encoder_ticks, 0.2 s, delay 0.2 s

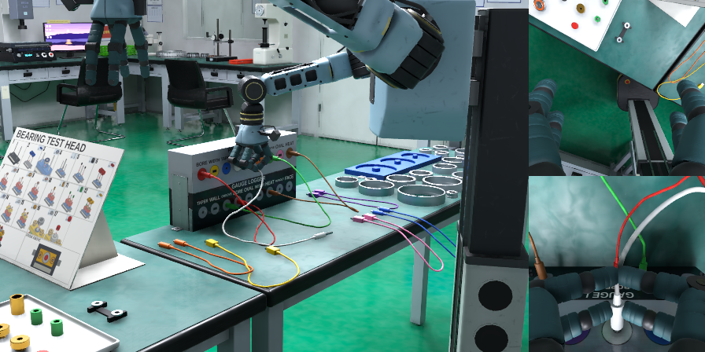R joints 49 73 -65 96 76 -76 -39, 442 -404 130, 1 -1 -100, 48 88 0, 0, tips 19 -5 108, 19 7 108, -19 11 107, -19 -11 108. L joints 125 38 -111 79 -64 97 -53, 520 228 443, 0 0 -100, 0 -100 0, 112, tips 19 66 131, 19 -66 131, -19 -66 131, -19 66 131. Torso joints 779. Base. Camera 69 1250 538, 20 -95 -24, -98 -20 0
2602,2873,1309,3141,2915,1178,1606,0,19,-5,108,19,7,108,-19,11,107,-19,-11,108,3475,2486,780,2943,1322,3155,1442,112,19,66,131,19,-66,131,-19,-66,131,-19,66,131,779,0,0,2048

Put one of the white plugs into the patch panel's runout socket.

2646,2851,1275,3089,2926,1176,1578,1,19,6,98,19,-10,92,-19,-5,94,-19,6,94,3472,2480,781,2935,1322,3156,1440,112,19,66,131,19,-66,131,-19,-66,131,-19,66,131,779,0,0,2048
